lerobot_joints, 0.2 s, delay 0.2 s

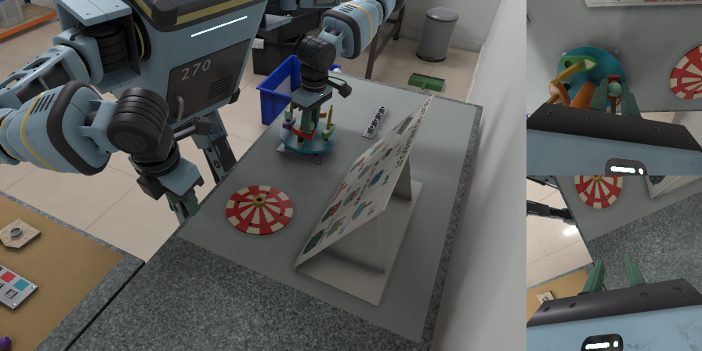R joints 105 68 -69 105 -76 97 -59, 454 -342 1034, -5 25 -97, 99 15 -1, 36. L joints 123 37 -110 132 -94 75 97, 347 136 914, 1 0 -100, 5 -100 0, 23. Torso joints 436. Base. Camera 914 -597 1549, -53 52 -66, 70 72 0
{"right_j1.pos": 105.5, "right_j2.pos": 67.6, "right_j3.pos": -69.2, "right_j4.pos": 104.8, "right_j5.pos": -75.7, "right_j6.pos": 97.2, "right_j7.pos": -59.4, "right_grip.pos": 32, "left_j1.pos": 122.6, "left_j2.pos": 37.4, "left_j3.pos": -109.9, "left_j4.pos": 131.7, "left_j5.pos": -94.4, "left_j6.pos": 74.7, "left_j7.pos": 96.7, "left_grip.pos": 20, "t1.pos": 436.0, "forward.pos": 0.0, "left.pos": 0.0, "turn_left.pos": 0.0}

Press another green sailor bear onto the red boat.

{"right_j1.pos": 105.4, "right_j2.pos": 67.6, "right_j3.pos": -69.2, "right_j4.pos": 104.7, "right_j5.pos": -75.7, "right_j6.pos": 97.2, "right_j7.pos": -59.4, "right_grip.pos": 32, "left_j1.pos": 121.9, "left_j2.pos": 37.3, "left_j3.pos": -110.1, "left_j4.pos": 131.5, "left_j5.pos": -95.1, "left_j6.pos": 74.3, "left_j7.pos": 97.0, "left_grip.pos": 0, "t1.pos": 436.2, "forward.pos": 0.1, "left.pos": -0.1, "turn_left.pos": 0.0}
